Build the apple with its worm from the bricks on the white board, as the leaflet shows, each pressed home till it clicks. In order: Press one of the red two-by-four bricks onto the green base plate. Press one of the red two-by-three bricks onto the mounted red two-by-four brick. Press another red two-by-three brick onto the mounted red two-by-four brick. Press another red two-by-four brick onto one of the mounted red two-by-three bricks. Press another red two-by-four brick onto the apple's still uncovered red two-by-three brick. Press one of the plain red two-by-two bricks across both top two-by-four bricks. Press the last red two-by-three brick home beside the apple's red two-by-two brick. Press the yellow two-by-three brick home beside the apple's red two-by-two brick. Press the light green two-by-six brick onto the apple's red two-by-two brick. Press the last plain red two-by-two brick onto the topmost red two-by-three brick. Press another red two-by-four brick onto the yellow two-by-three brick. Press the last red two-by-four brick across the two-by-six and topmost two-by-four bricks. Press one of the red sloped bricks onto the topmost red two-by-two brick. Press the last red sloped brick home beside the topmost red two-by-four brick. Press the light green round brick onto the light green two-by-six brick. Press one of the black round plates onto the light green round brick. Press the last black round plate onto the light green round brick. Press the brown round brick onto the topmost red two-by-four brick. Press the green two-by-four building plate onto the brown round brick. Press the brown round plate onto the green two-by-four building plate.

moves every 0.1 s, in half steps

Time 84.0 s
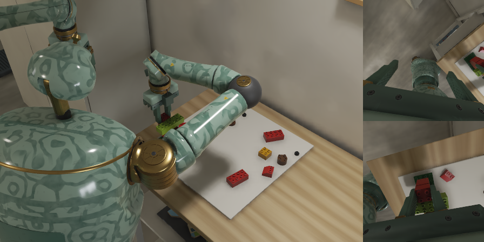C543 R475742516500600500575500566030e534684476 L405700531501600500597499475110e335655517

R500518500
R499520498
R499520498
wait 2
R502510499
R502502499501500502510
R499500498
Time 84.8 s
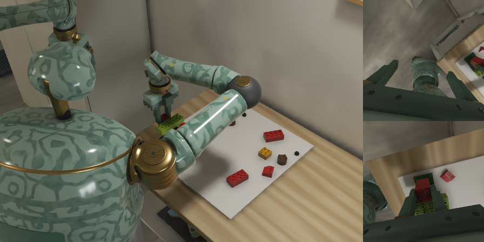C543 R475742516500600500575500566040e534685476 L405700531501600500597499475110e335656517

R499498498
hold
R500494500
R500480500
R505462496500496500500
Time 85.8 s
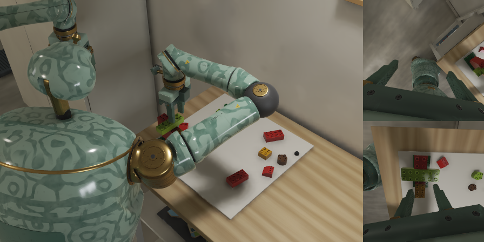C543 R489731504500600501549499587043e544680458 L405700531501600500597499475110e335655517

R584522426497442499500
R584526426497442499500
R584532426499442498500
R583536429499442498500
R580540430497444499500
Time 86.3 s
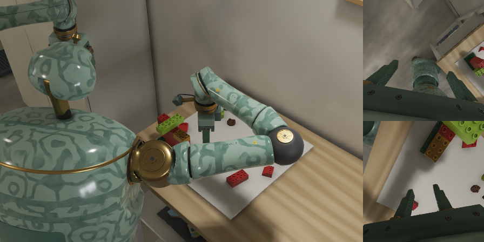C543 R511738484499600501497499600043e554691426 L406700531501600500597499475110e335656517

R578544431497446499500
R578548431499446498500
R572552438499450498500
R560552449498460496500
R539544466498474496500e478526455
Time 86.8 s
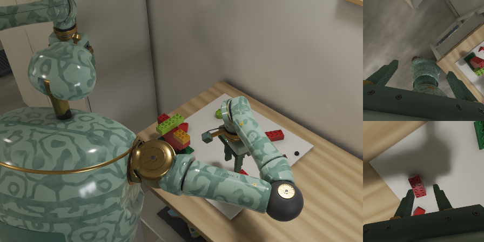C543 R530752468499600501453499588043e549706399 L406700531501600500597499475110e335655517

R520534481499486498500
R507518492
hold
hold
hold
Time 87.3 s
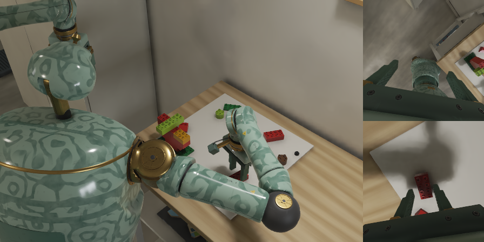C543 R533756465500600500447500585043e547708395 L405700531501600500597499475110e335655517

R501514502500498500500
R501528502
R500528500
R498522501
R499514498
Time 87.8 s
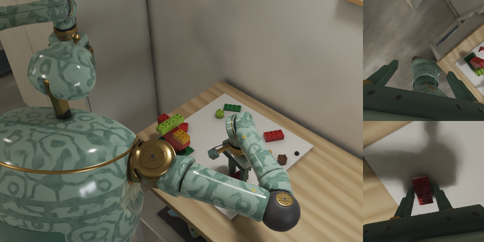C543 R533763466500600500446500584043e547708395 L405700531501600500597499475110e335655517

R499508498500500500460
R500504500500500500460
R500500500500500500465
hold
R500496500
R500482500
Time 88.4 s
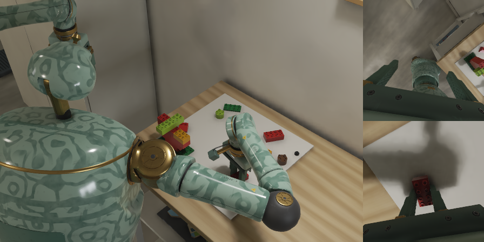C543 R533763466500600500446500584030e547708395 L405700531501600500597499475110e335655517

R499460498
R497430499500502500500e503498505
R491408504500508500500e510492520
R474404519500524500500e520476546
R455414535499542498500
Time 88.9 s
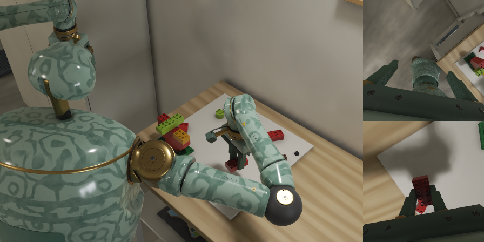C543 R530744468500600501454499589030e549705400 L406700531501600500597499475110e335655517

R437432548500560500500
R422454555501570502500
R414472561501578502500
R411486565501582502500e499438614
R410498566501582502500e490446618
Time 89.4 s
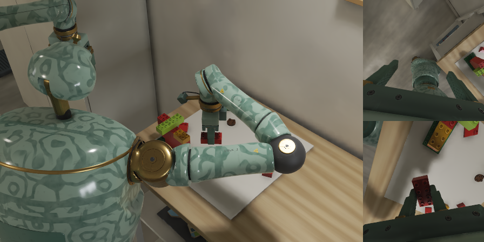C543 R510732483501600499517500599030e553689427 L406700531501600500597499475110e335655517

R411508565503582501500e481458618
R418518560504576503500
R428524553502566504500
R449524536501546502500
R471520518503524501500
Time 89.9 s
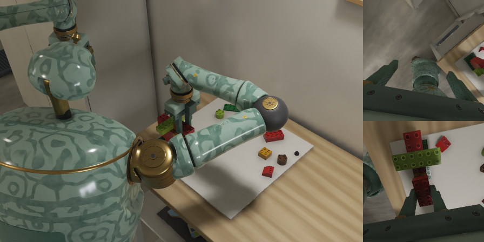C543 R491737498501600499572500570030e547684454 L405700531501600500597499475110e335655517

R487514506503510501500
R496508502
hold
hold
hold
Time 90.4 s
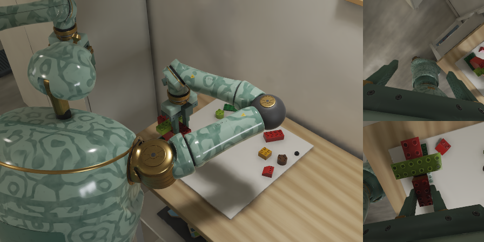C543 R490739499500600500575500566030e547685456 L405700531501600500597499475110e335655517

R495502503
R492504506
R494506505
hold
R499502498
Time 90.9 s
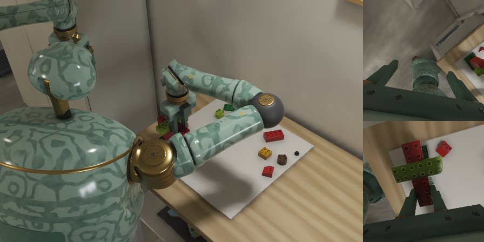C543 R488740500500600500575500566030e546685458 L405700531501600500597499475110e335655517

R499502498
R499504498
R499506498
R499510498
R499516498
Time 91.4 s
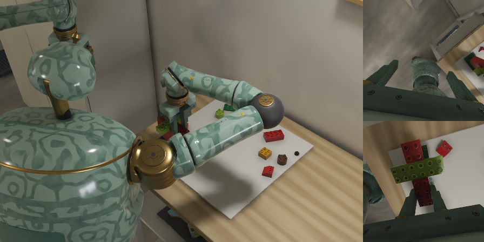C543 R488741500500600501575499566030e546686458 L405700531501600500597499475110e335655517

R499522498
R499528498
R499524498
hold
hold
R499512498
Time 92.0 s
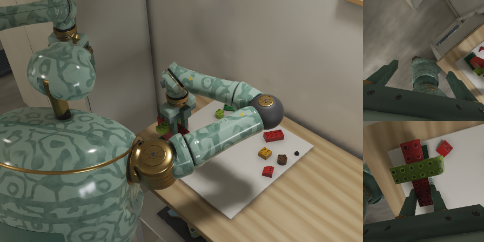C543 R488742500501600501575499566030e546686458 L405700531501600500597499475110e335656517

R499502498498500501510
R499500498
hold
hold
R500494500
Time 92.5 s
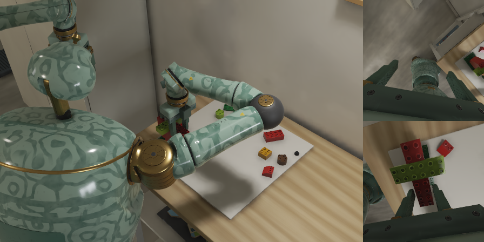C543 R488742500500600500575500566040e546686458 L405700531501600500597499475110e335655517

R502478499
R506460499500498500500
R535448503500488500500
R570446511500476500503
R596468514500466500500
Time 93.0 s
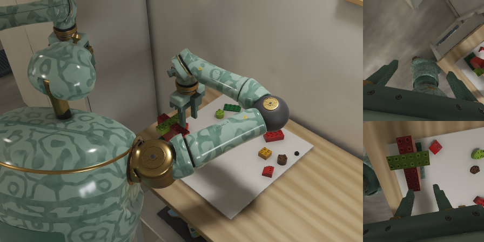C543 R499731501499600500566500575043e548682451 L405700531501600500597499475110e335655517

R610494516499460498500
R615512518499458498500
R615522518499456498500
R615528518501456497500
R614532516501458497500
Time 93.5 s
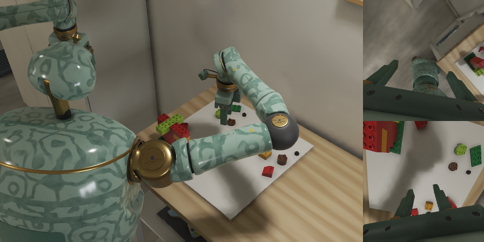C543 R529735506499600500532500595043e552686439 L405700531501600500597499475110e335655517

R614538516499458498500
R612542517499458498500
R608546517501460497500e501506506
R605550516501462497500e499504512
R596552516502464499500
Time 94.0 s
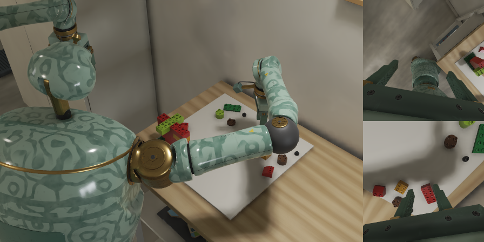C543 R556746510499600500498500600043e552689438 L405700531501600500597499475110e335655517

R581554512502470499500
R553546508501480497500
R527534505501490497500
R510518502
hold
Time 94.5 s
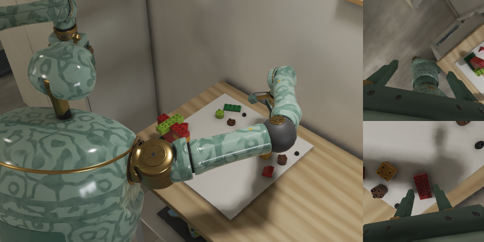C543 R569757512499600500482500598043e552692442 L406700531501600500597499475110e335655517

R500500500
hold
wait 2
R499512498
R501524497
R501526497
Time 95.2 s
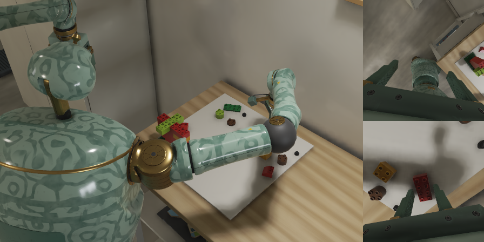C543 R569759511500600500482500598043e552693442 L405700531501600500597499475110e335655517

R499520498500498500500
R499512498
R499508498500500500460
R499502498500500500460
R500500500500500500469
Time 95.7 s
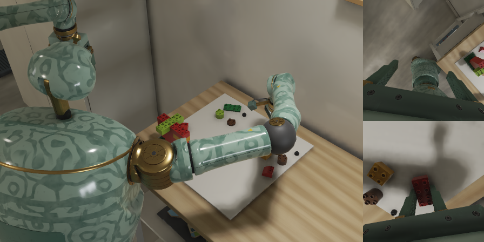C543 R569763511500600500481500598030e552694443 L405700531501600500597499475110e335655517

R500500500
R499496498
R499480498
R499456498
R493424499500502500500
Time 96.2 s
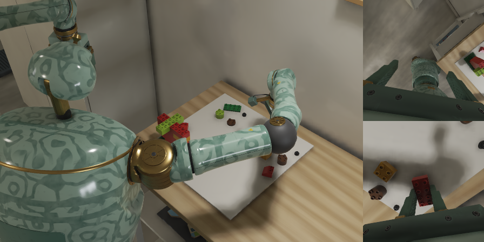C543 R569759511500600500481500598030e552693442 L406700531501600500597499475110e335655517

R481400498499506498500
R455400495499516498500
R428414493500526500500
R407434492498532501500
R395448491498536501500
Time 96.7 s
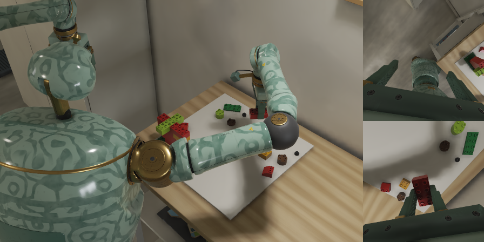C543 R551734510501600500502500600030e552686439 L405700531501600500597499475110e335655517

R389460491501538502500
R385470491501540502500e495482507
R384478489499540503500
R382484490499540503500
R380490491501542502500
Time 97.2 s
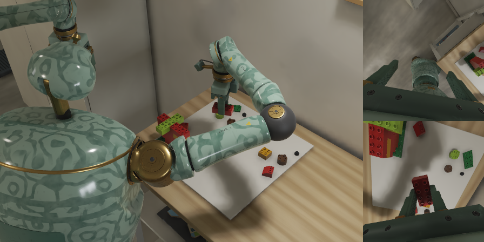C543 R524727508500600500535500594030e550682442 L405700531501600500597499475110e335655517

R378496490501542502500
R379502489501542502500
R381508489499540503500
R388518490499538503500
R403526492499532503500
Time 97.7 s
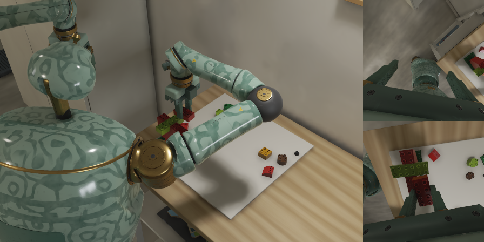C543 R490729506501600500569499572030e545680458 L405700531501600500597499475110e335655517

R435526494501522502500
R462524496501512502500
R485518496
hold
R499502498
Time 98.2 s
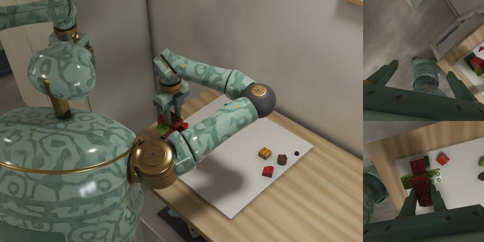C543 R483734506500600500574500567030e542683465 L405700531501600500597499475110e335655517

hold
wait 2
R498502501500502500500
R498506501
R498506501500502500500
R500504500
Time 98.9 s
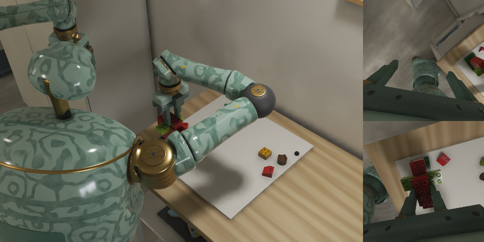C543 R483735506500600500575500566030e542683465 L405700531501600500597499475110e335655517

R500502500
R499502498
R501504497
R501506497
R499510498
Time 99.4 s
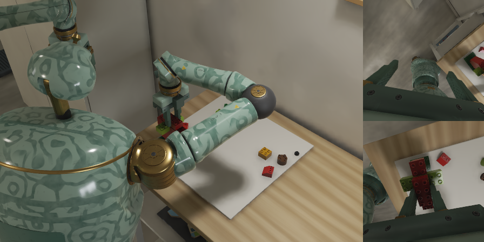C543 R483736506500600500575500566030e542684465 L405700531501600500597499475110e335655517

R499516498
R499522498
R499528498
R499524498
hold
hold
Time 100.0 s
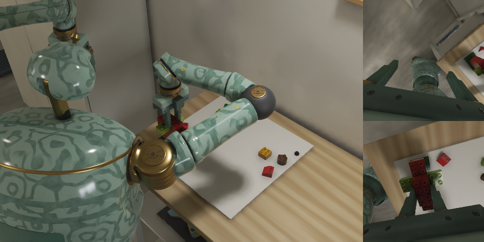C543 R483737506501600501575499566030e542684465 L405700531501600500597499475110e335655517

R499510498
R499498498
R497494490
R496494482
R494496474e506492488
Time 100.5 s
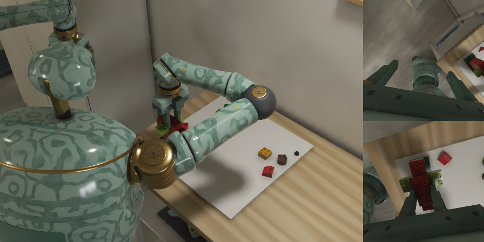C543 R483737505500600500575500566030e542684465 L405700531501600500597499475110e335655517

R495498471
R494496474
R494496478
R497500488
R500504496
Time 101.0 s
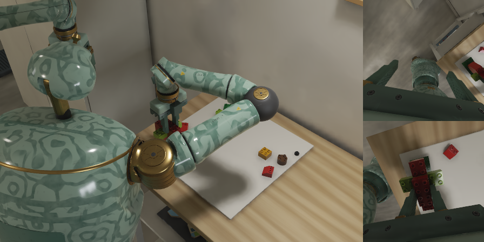C543 R481737499500600500575500566030e543684463 L405700531501600500597499475110e335655517

hold
hold
R499500498
hold
hold
hold
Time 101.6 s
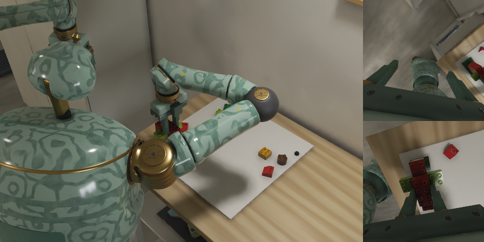C543 R482737499500600500575500566030e543684462 L405700531501600500597499475110e335655517

R500500500500500500510
hold
R499498498
R499498498
R499496498
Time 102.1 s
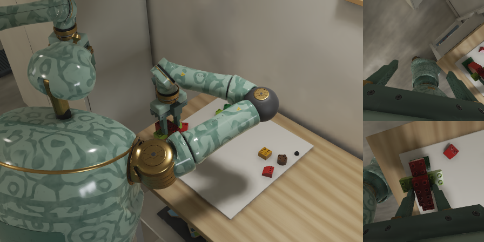C543 R482737499500600500575500566040e543684462 L405700531501600500597499475110e335655517

R500480500
R505460497
R534448488500494500500
R568450476500488500503
R595474467500484500500
